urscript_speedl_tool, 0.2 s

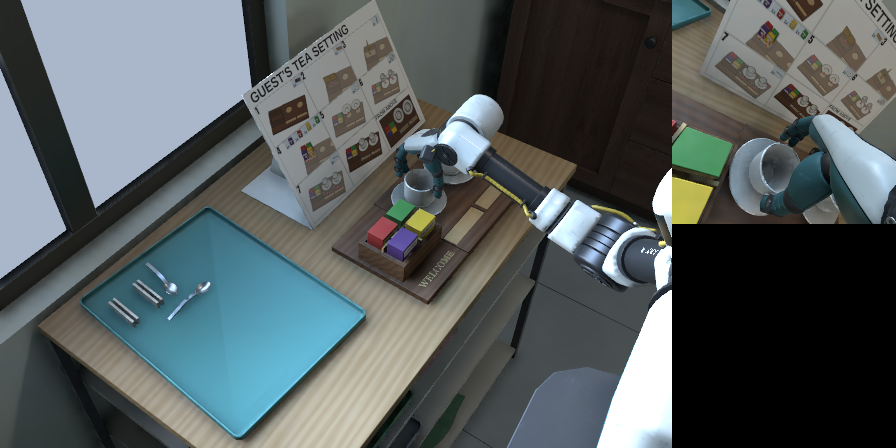R 151 984 1052, 2 100 -1, -68 2 74, 77, tips 15 1 125, 24 92 126, 6 93 125, -10 40 64, -22 40 56. Base. Camera 1061, -1 72 69, 100 1 0

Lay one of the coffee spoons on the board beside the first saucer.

speedl(in_tool([0.022, 0.009, -0.178, 0.01, 0.01, 0.13]), a=5)
rq_move(50)
set_thumb([0.000, 0.000, 0.000])
set_index([0.000, 0.000, 0.000])
set_middle([0.000, 0.000, 0.000])
set_ring([0.000, 0.000, 0.006])
set_little([-0.001, -0.001, 0.007])
set_base([0.000, 0.000, 0.00])
